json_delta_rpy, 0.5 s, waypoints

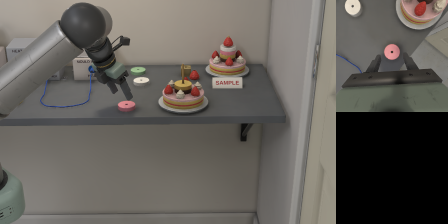R 575 64 60, 41 -1 -91, -2 -100 0, 64. Camera -398 -1152 733, 63 65 -43, 72 -70 -1

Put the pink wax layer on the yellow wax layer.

{"arm": {"position": {"x": 15.4, "y": 0.7, "z": -43.7}}}
